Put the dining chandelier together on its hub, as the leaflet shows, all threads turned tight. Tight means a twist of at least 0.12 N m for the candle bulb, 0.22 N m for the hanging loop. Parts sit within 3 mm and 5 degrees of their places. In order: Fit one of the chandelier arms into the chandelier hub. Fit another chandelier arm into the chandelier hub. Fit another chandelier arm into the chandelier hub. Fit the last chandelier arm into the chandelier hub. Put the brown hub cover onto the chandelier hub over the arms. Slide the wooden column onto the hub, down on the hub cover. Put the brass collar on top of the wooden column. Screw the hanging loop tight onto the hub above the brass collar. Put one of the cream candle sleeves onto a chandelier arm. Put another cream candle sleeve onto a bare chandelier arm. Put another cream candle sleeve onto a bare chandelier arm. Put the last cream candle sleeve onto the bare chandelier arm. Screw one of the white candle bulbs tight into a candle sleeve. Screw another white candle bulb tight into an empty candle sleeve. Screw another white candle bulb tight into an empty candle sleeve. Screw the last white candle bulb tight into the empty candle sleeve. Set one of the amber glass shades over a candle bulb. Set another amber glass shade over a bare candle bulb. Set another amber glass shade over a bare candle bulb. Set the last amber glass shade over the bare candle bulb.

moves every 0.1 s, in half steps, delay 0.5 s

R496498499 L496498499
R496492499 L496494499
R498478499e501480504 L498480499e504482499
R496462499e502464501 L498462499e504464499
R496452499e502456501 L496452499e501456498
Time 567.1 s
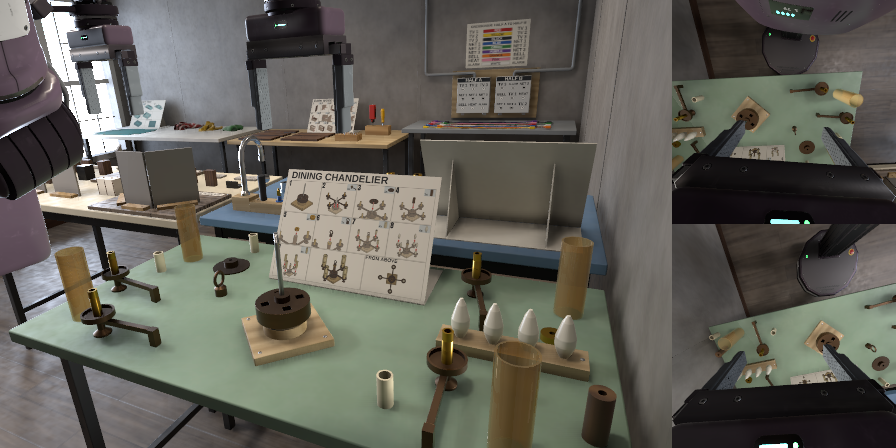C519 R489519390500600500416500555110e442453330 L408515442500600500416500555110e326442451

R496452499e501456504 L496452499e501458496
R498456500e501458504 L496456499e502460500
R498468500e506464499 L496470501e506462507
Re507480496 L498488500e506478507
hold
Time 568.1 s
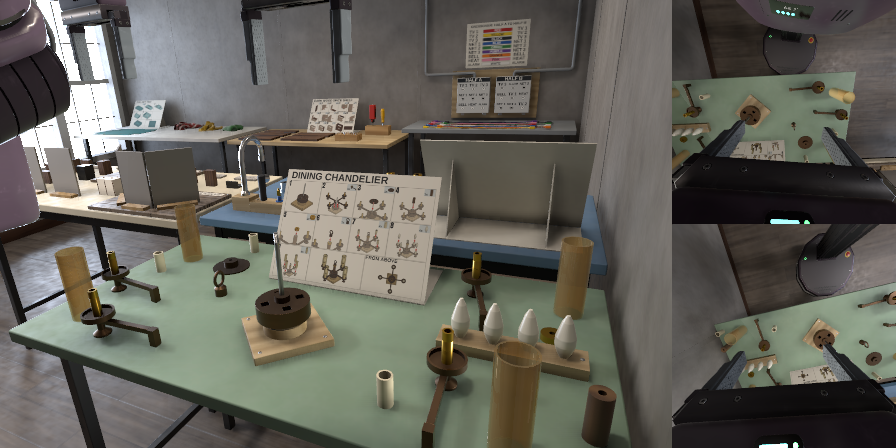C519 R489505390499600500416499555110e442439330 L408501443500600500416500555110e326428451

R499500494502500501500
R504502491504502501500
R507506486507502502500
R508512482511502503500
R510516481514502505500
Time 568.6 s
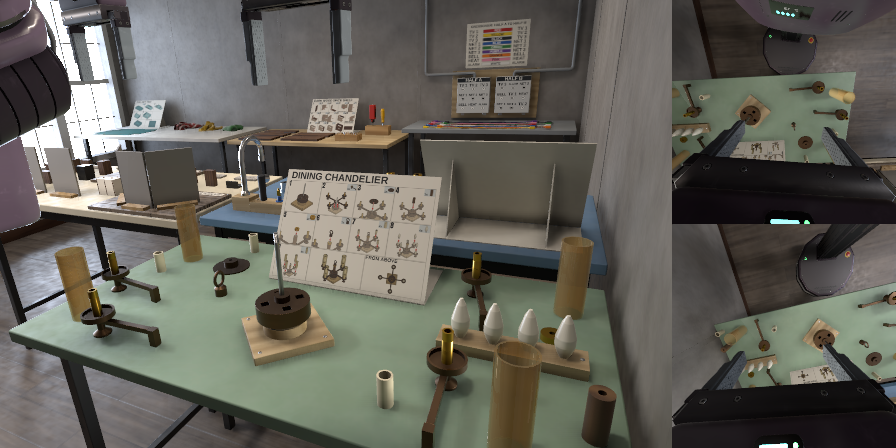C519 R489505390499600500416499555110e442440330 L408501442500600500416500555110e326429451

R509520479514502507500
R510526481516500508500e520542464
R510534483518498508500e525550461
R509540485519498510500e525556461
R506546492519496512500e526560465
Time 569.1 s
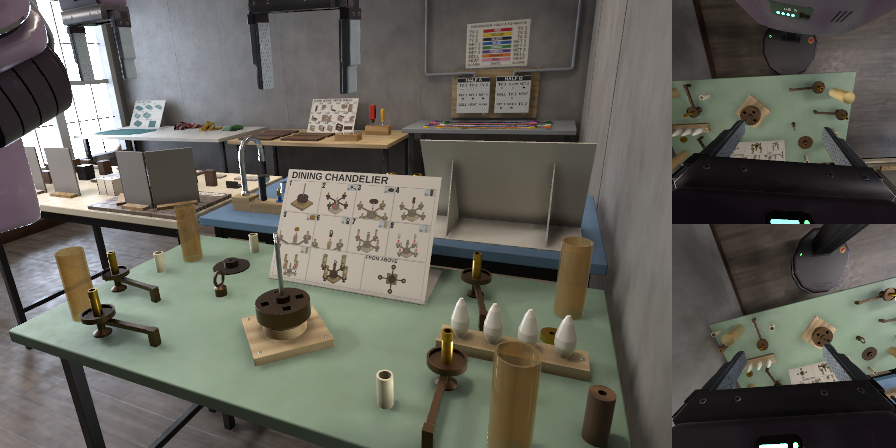C519 R491508386496600509417492556110e443444324 L408501442500600500416500555110e326429451

R504554501521494511500e531568468
R499558511521492511500e535572473
R493562520519488512500e538576480
R487566532519484512500e543578491
R484566543521480511500e545580499
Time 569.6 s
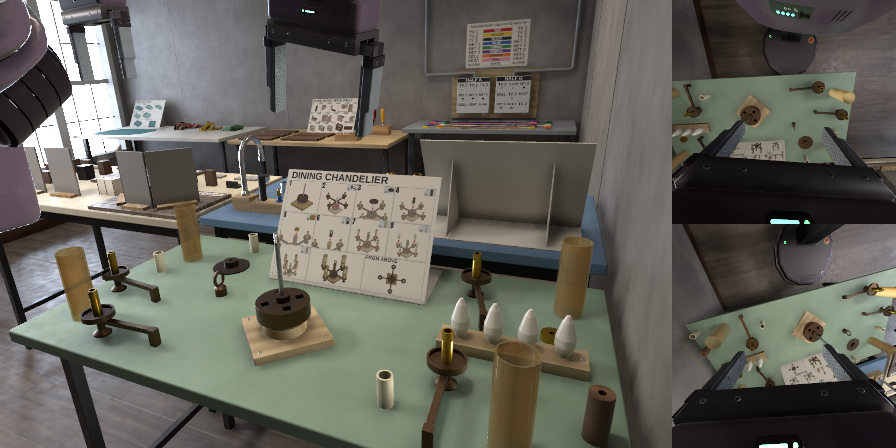C519 R495518382486596526418475551110e449459313 L408501442500600500416500555110e326429451

R477564555519478510500e548578509
R471558565518474508500e551572522
R464554573516470504500e553566532
R459548576513468501500e554558542
R456542579512466499500e552546553
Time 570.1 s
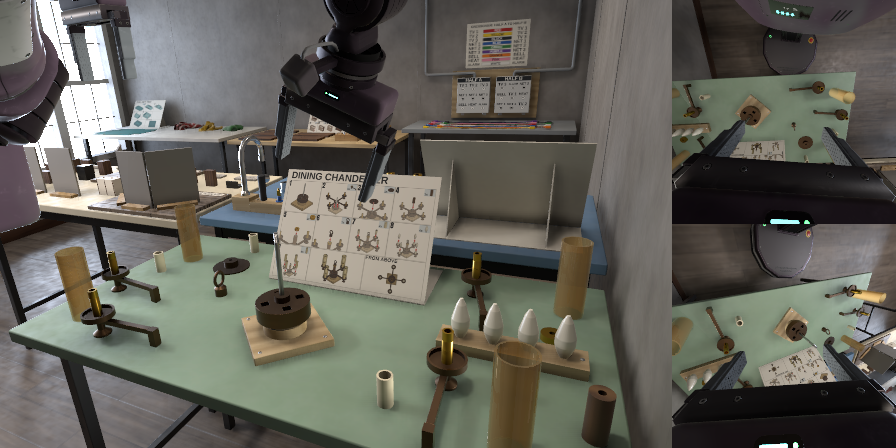C519 R494536389471586541417456533110e459480309 L408501442500600500416500555110e325428451

R455536577511464495500e552536559
R456532573508462492500e549522564
R459526566505462486500
R461522557502462485500e538502571
R467516551502462481500e534492570
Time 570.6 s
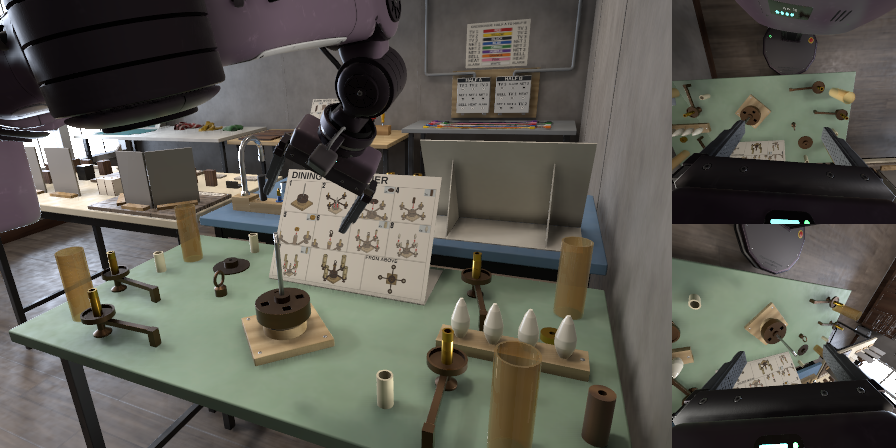C519 R484551410455579542413450502110e473497318 L408501442500600500416500555110e325429451

R476514543499464478500e527476569
R486510534498468476500e520462563
R496506526496470474500e516458558
R504504517495472472500e510454555
R512502514495476472500e504450549
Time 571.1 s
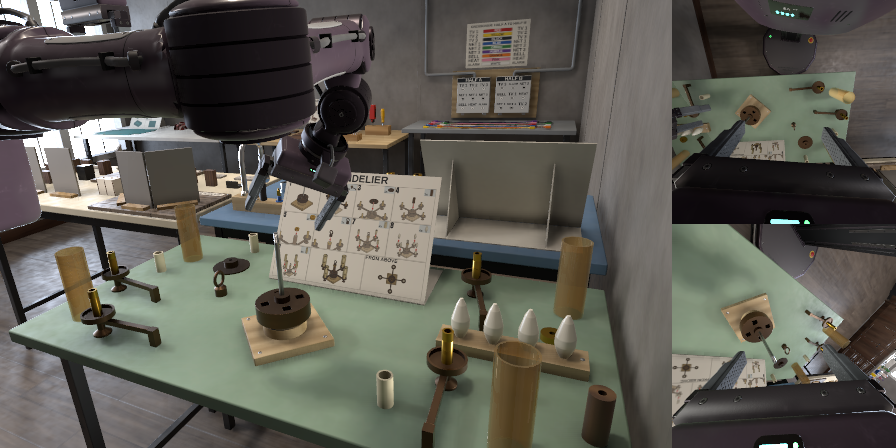C519 R474559427452583528414461467110e485499337 L408501442500600500416500555110e325428451

R521498509493478473500e500450543
R526494504493480473500e495450540
R529490501494484475500e492452535
R530488497494488477500e490454525
R530486495495490479500e489460523
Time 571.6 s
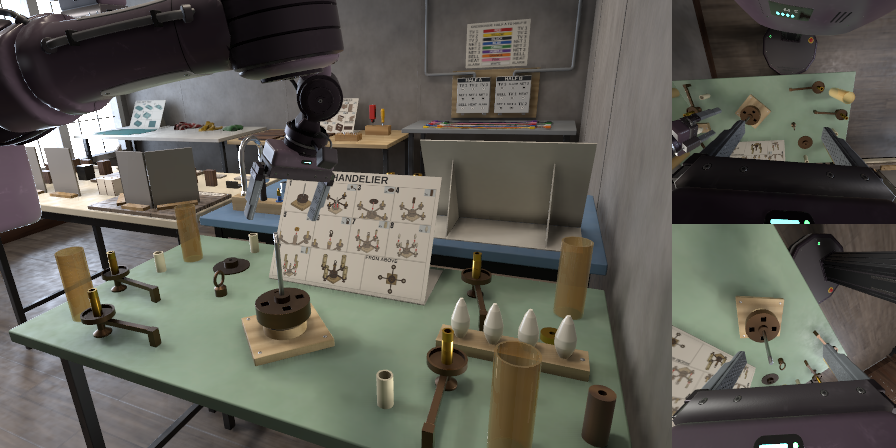C519 R475561434468594513419480445110e488487352 L408501442500600500416500555110e325428451

R528486495495492481500e488464519
R523486494494492485500e490470517
R519488495495494487500e491476515
R514490497498496490500e494482510
R507494496499498494500e497490503
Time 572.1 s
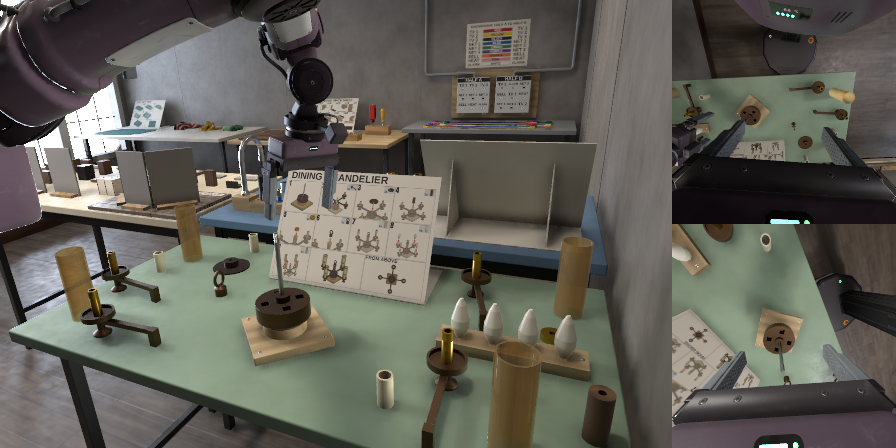C519 R483559435489599504425494434110e486475359 L408501442500600500416500555110e326428451

R501496498
hold
hold
hold
hold
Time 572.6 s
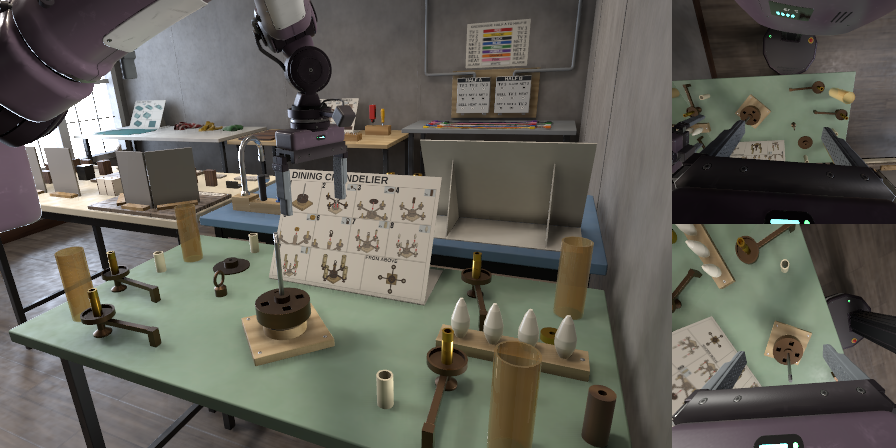C519 R489556434499600500428500431110e484469362 L408501442500600500416500555110e326428451

hold
R493498498
R493496498
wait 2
R497500497500498500460
R507510486500492500460
R520522472500482498460
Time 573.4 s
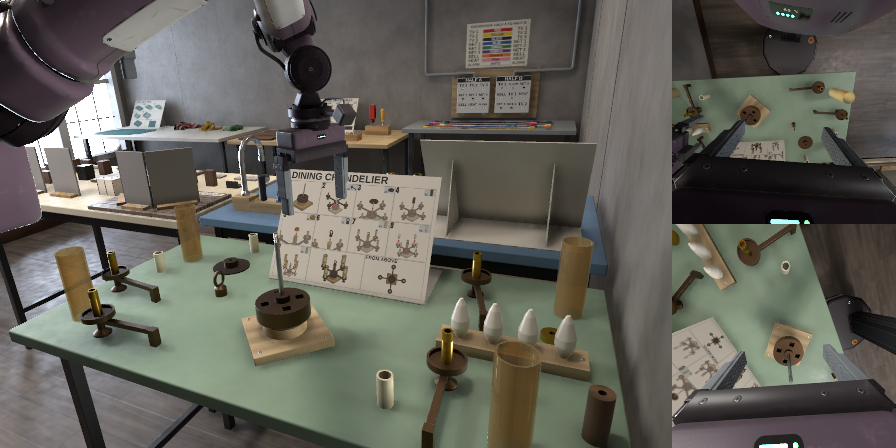C519 R489556433500600500428500431110e484469362 L408501442500600500416500555110e325429451

R530532462500468500460
R536538454502454500460e510538465
R541542449502444500460e510550458
R542544446500438498464e508554459
R542544446500434498500e505554462
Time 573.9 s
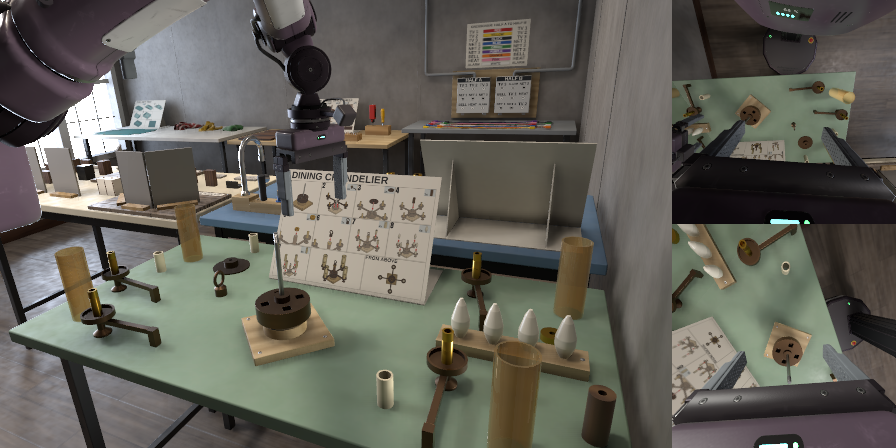C519 R491558431500600500433500426089e485471359 L407501443500600500416500555110e325429451

R542544446500434500500e502550465
R542544446500434500500e499552463
R542544446500434498500e497544470
R544546444500434498500e495538470
R544546446502434500500e494532475
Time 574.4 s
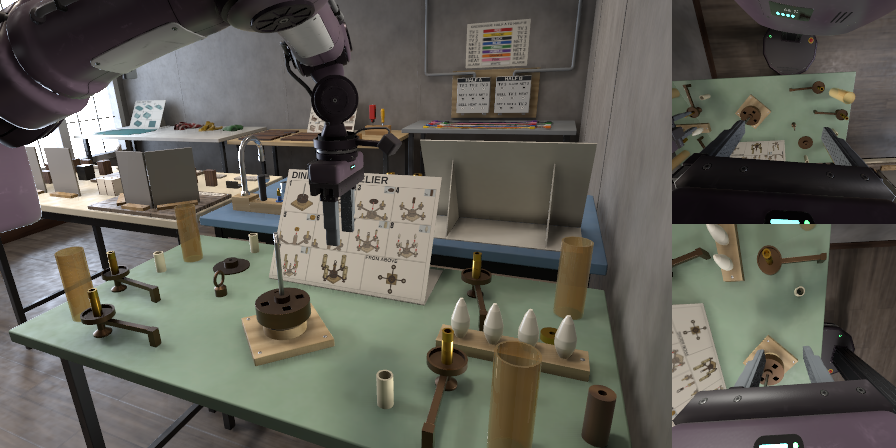C519 R501569419500600500473500404039e487484347 L408501442500600500416500555110e325429451

R544544446502434500500e493522479
R542544446500434498500e496518484
R542544446500434498500e498514490
R541544449500436500500e501512494
R537544456500444500500
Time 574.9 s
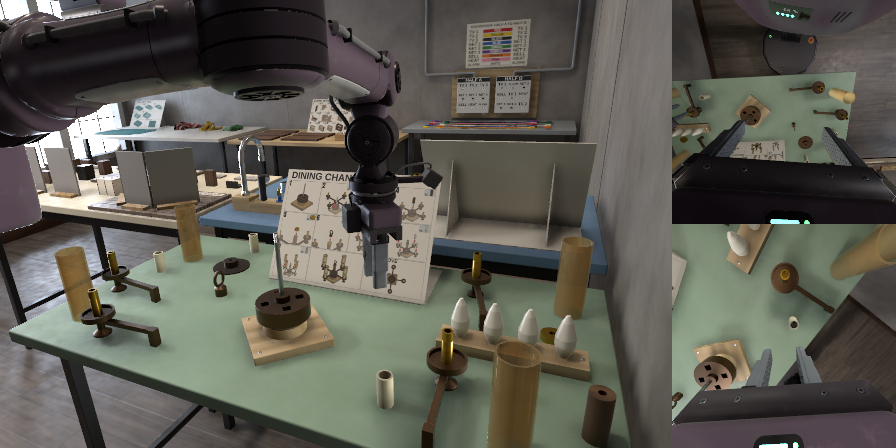C519 R514582404499600500534500406034e485496338 L408501442500600500416500555110e325428451

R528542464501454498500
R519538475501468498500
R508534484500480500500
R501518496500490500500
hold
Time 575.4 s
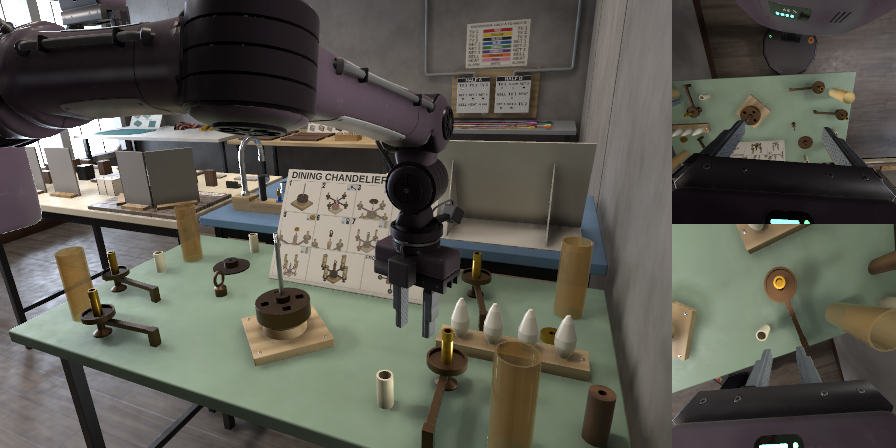C519 R527595389499600500582501442034e484500335 L408501442500600500416500555110e325429450

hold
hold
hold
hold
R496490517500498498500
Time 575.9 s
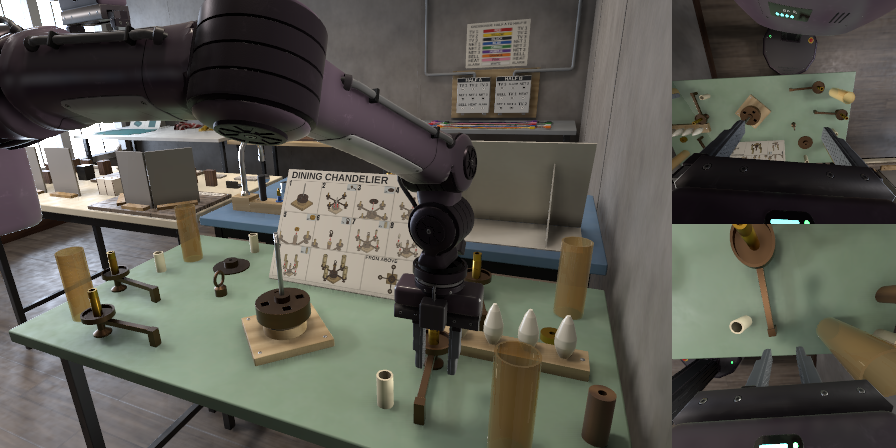C519 R531604385499600500592501462034e485500337 L408501442500600500416500555110e325429450

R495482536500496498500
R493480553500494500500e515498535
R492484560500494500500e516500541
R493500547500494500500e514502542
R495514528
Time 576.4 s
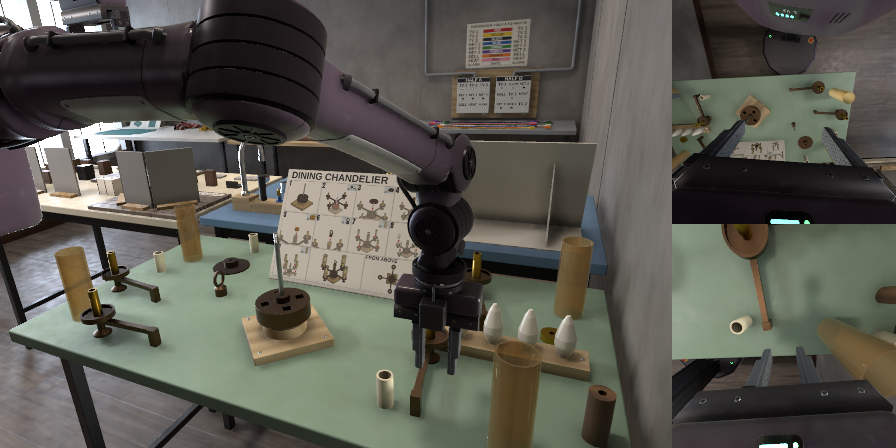C519 R530603386500600500593500462034e485500337 L408501442500600500416500555110e325429450

R497514511
hold
hold
R496496499
R496500499
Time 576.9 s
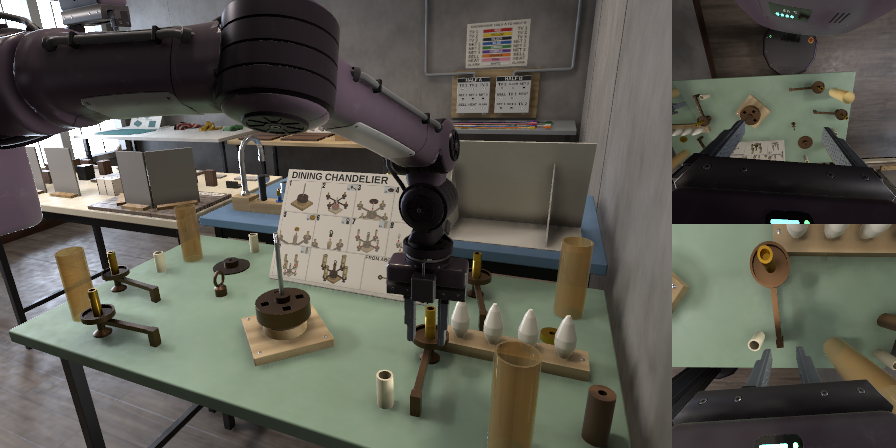C519 R529602399500600500594500467034e488500346 L408501443500600500416500555110e325429450

R496512499
R496528499
R498544500
R498554499
R496560499
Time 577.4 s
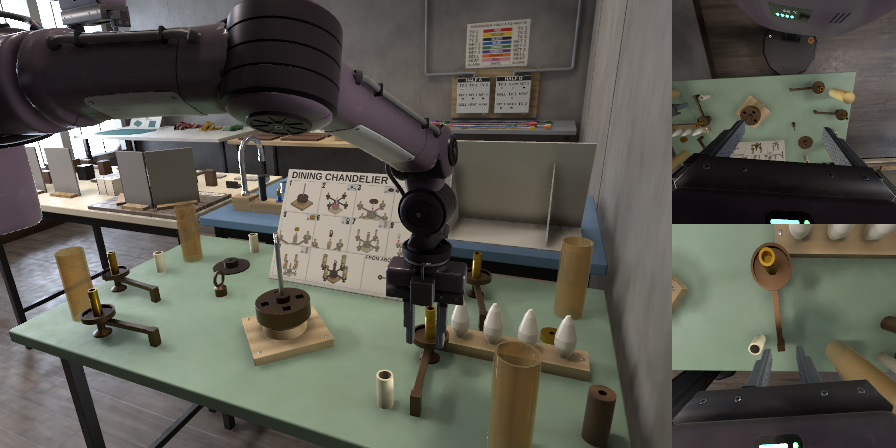C519 R529603399500600500594500466034e488500347 L408501442500600500416500555110e325429450

R498562499500500498500
R498554499
R498542499
R498530500
R498518500
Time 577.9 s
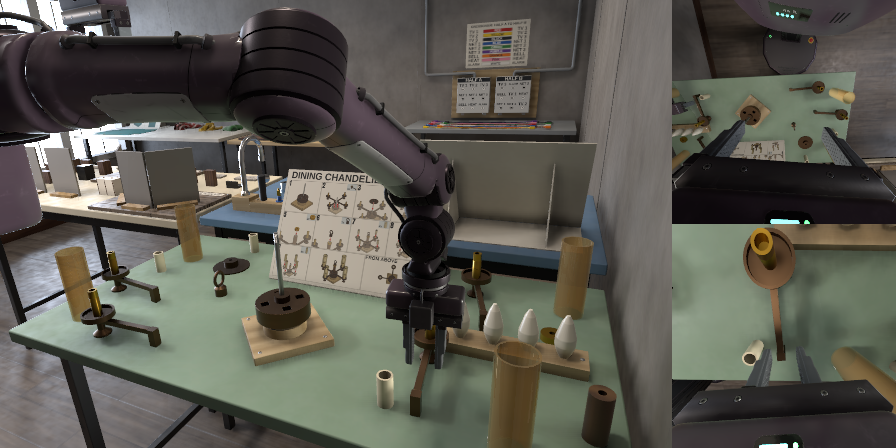C519 R529616399500600500594500467034e489504352 L408501442500600500416500555110e325429450

R496508499
hold
hold
hold
hold
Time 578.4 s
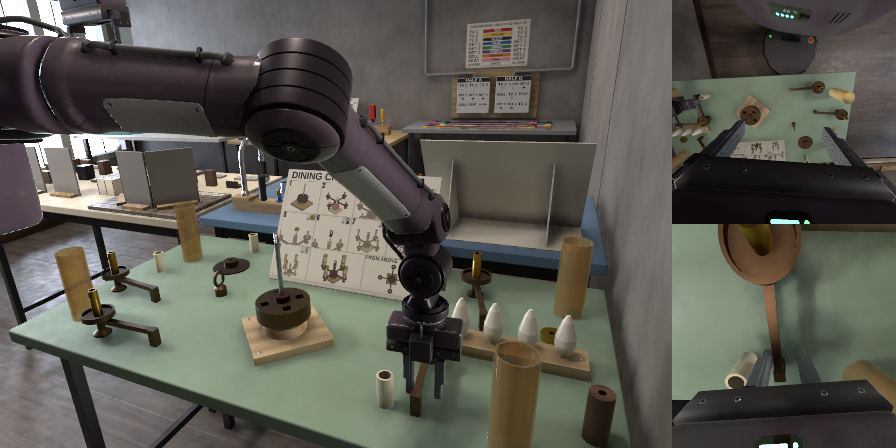C519 R529628399500600500594500467034e490508358 L408501442500600500416500555110e325429450

hold
R500496500
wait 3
R498498499500500500466
hold
hold
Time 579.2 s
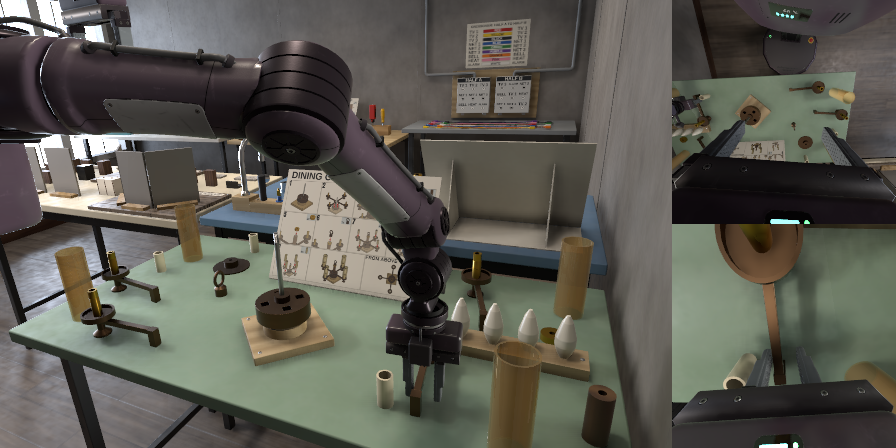C519 R529628399500600500594500467034e490508358 L408501442500600500416500555110e325429450

hold
R496496501
hold
R498490500
R498478499
R498460499502502500500
R496442501502508500500
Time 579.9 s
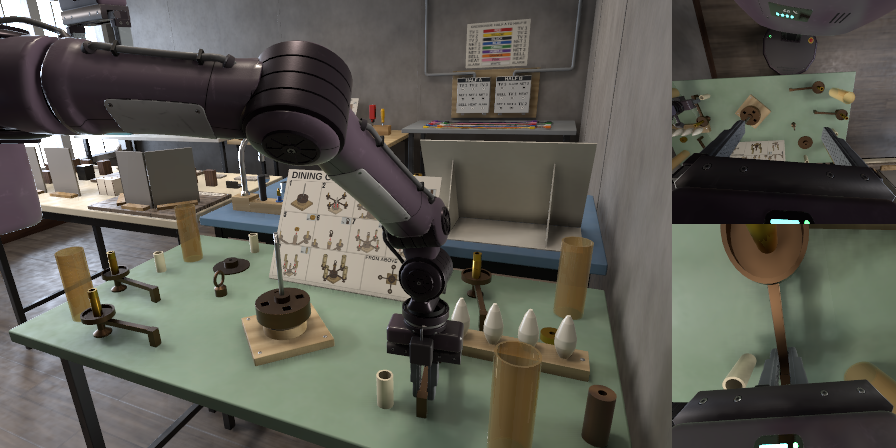C519 R529628399500600500594500467012e490508358 L408501442500600500416500555110e325429450

R493430504500522500500
R485424508500542500500
R475428514502558500500
R464438521502564500500
R457452527500564500500
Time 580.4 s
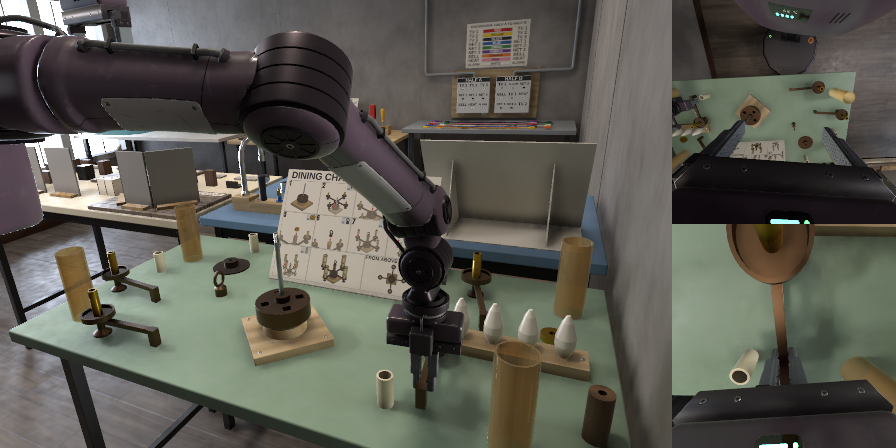C519 R529620399500600500593500464011e490505354 L408501442500600500416500555110e325429450

R450464531500564500500
R445474534500566500500
R443482537502566500500
R441488537501566498500
R439494538500566498500
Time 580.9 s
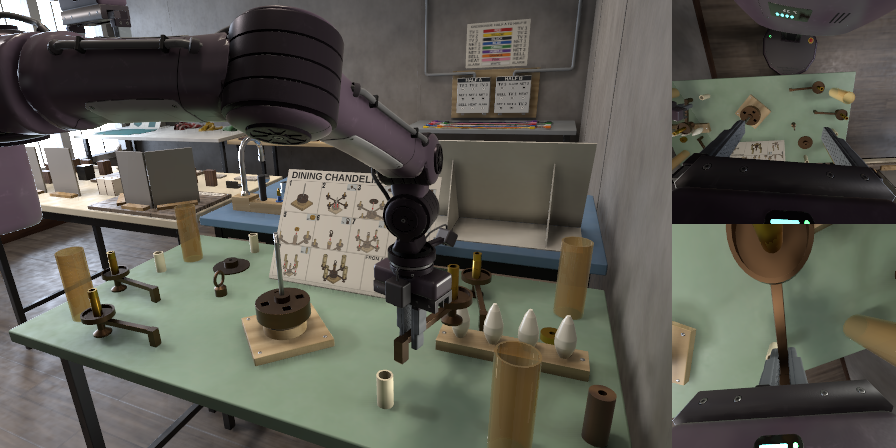C519 R522603404500600500563500423011e488502346 L408501442500600500416500555110e325429450

R439496538500566500500
R441496537500564500500
R441496537500564498500e508496533
R439494538501566498500
R439494538502566500500
